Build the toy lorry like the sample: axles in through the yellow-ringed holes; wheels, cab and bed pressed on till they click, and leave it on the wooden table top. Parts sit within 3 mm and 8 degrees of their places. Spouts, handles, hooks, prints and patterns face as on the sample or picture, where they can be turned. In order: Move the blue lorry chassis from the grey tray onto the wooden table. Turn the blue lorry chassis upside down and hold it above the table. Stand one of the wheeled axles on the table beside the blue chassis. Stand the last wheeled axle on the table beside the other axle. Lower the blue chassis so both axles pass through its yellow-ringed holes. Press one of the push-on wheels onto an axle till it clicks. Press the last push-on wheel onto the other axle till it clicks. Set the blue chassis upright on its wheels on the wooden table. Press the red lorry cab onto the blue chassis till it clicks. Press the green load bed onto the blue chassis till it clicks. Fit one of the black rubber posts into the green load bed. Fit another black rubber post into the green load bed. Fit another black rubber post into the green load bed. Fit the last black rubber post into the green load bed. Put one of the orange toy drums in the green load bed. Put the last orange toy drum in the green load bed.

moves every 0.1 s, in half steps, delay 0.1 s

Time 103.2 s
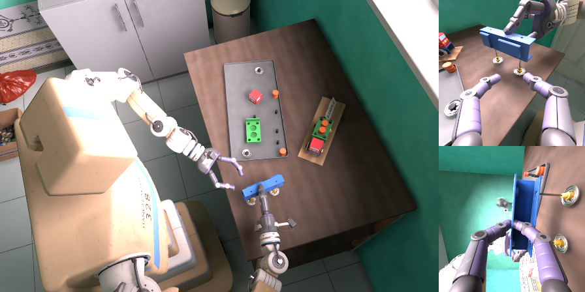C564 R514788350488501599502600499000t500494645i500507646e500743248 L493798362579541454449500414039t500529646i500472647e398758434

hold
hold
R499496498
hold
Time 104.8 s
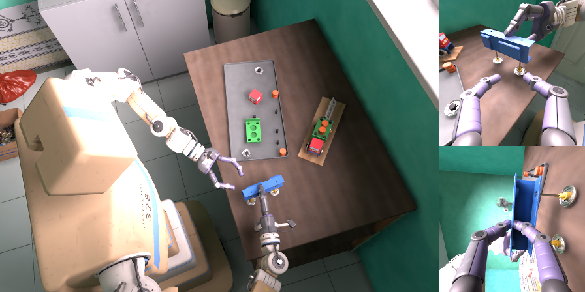C564 R514790349488501599502600500000t500494645i500507646e499746249 L493798362579541454449500414039t500529646i500472647e398758434

R498508499
R498508499
R498508499
R498508501
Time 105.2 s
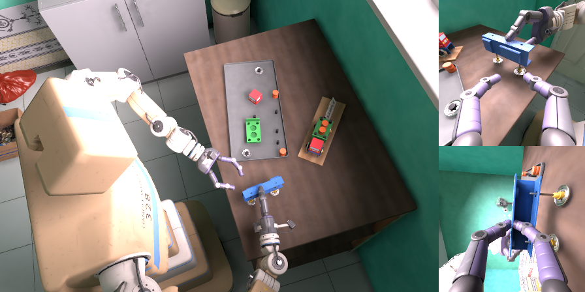C564 R514792349488501599502600500000t500494645i500507646e497748250 L493798362579541454449500414039t500529646i500472647e398758434

R498508501
R498508501
R498508499
R498508499
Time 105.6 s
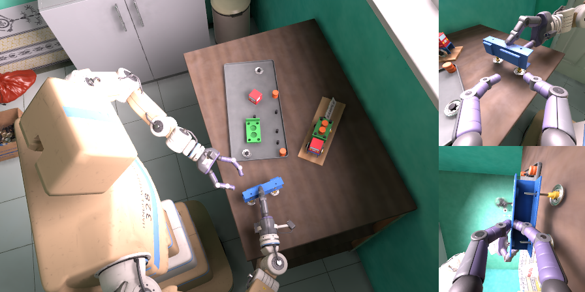C564 R514794350488501599502600500000t500494645i500507646e496749252 L493798362579541454449500414039t500529646i500472647e398758434

R498508499
R498508501
R498508501
R498508499
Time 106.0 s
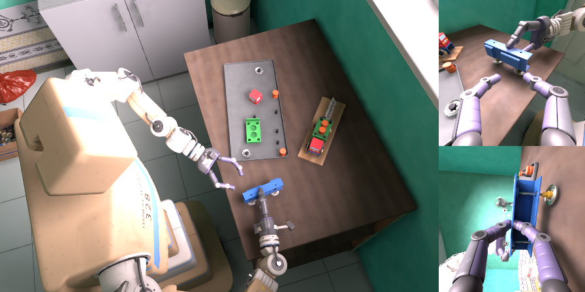C564 R514797350488500599502600500000t500494645i500507646e494751253 L493798362579541454449500414039t500529646i500472647e398758434

R498508499
R498508499
R498508501
R498506499
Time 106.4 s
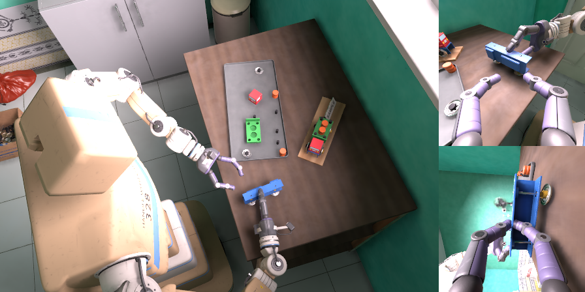C564 R514799350488500599502600500000t500494645i500507646e493753255 L493798362579541454449500414039t500529646i500472647e398758434

R498502499
hold
hold
R498498501
